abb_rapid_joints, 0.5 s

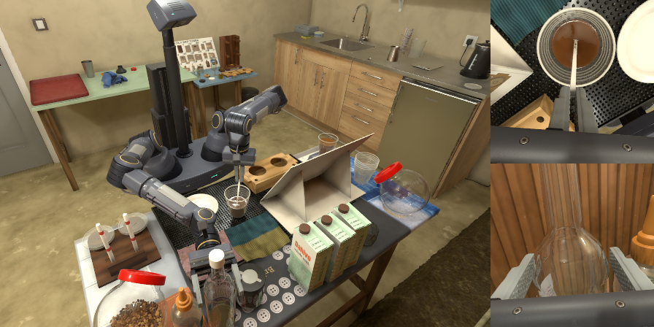R joints 19 66 43 59 19 -44 107, 841 -273 152, 96 -29 -5, -29 -96 -1, 86. L joints 2 52 62 76 125 -96 17, 483 12 140, 0 0 -100, -68 -73 0, 5. Torso joints 387. Base. Camera 1172 -428 782, -68 46 -58, 56 83 0
T_ROB_R: MoveAbsJ [18.7,65.7,43.4,59.0,18.7,-43.6,106.7], vmax, fine, tool0;
T_ROB_R: g_MoveTo 85.5;
T_ROB_L: MoveAbsJ [1.8,51.6,62.5,75.8,124.5,-95.9,17.1], vmax, fine, tool0;
T_ROB_L: g_MoveTo 5.5;
Set_torso [386.7];
Set_base [0.0,0.0,0.0];

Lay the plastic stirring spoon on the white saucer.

T_ROB_R: MoveAbsJ [20.6,62.6,44.1,67.3,18.2,-48.3,108.6], vmax, fine, tool0;
T_ROB_L: MoveAbsJ [5.9,47.7,65.4,81.0,125.5,-91.8,17.9], vmax, fine, tool0;
T_ROB_L: g_MoveTo 6.2;
Set_base [0.1,0.1,0.0];
